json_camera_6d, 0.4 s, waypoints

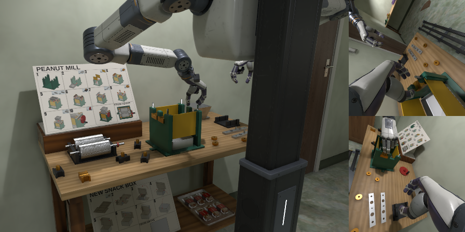R 332 -176 1398, -2 96 28, -100 -3 4, 39, tips 15 20 124, 23 73 125, 6 73 125, -10 41 66, -22 39 59. L 85 -61 1241, -18 82 54, -86 13 -49, 38, tips 15 -20 125, 24 -73 125, 6 -73 125, -10 -41 65, -21 -40 59. Base. Camera 1261, 1 -96 -28
{"right": {"position": [0.332, -0.176, 1.398], "rotation": [-0.046, 0.278, -0.960, -0.999, -0.032, 0.038], "gripper": 0.039, "thumb": [0.015, 0.020, 0.124], "index": [0.023, 0.073, 0.125], "middle": [0.006, 0.073, 0.125], "ring": [-0.010, 0.041, 0.066], "little": [-0.022, 0.039, 0.059]}, "left": {"position": [0.085, -0.061, 1.241], "rotation": [0.474, 0.554, -0.685, -0.862, 0.131, -0.490], "gripper": 0.038, "thumb": [0.015, -0.020, 0.125], "index": [0.024, -0.073, 0.125], "middle": [0.006, -0.073, 0.125], "ring": [-0.010, -0.041, 0.065], "little": [-0.021, -0.040, 0.059]}, "base": [0.000, 0.000, 0.000]}

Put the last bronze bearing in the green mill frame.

{"right": {"position": [0.332, -0.175, 1.398], "rotation": [-0.045, 0.278, -0.960, -0.999, -0.032, 0.038], "gripper": 0.038, "thumb": [0.015, 0.020, 0.124], "index": [0.023, 0.073, 0.125], "middle": [0.006, 0.073, 0.125], "ring": [-0.010, 0.041, 0.066], "little": [-0.022, 0.039, 0.059]}, "left": {"position": [0.085, -0.060, 1.241], "rotation": [0.474, 0.554, -0.685, -0.862, 0.131, -0.490], "gripper": 0.039, "thumb": [0.015, -0.019, 0.125], "index": [0.024, -0.073, 0.125], "middle": [0.006, -0.074, 0.125], "ring": [-0.010, -0.040, 0.066], "little": [-0.021, -0.039, 0.059]}, "base": [0.000, 0.000, 0.000]}
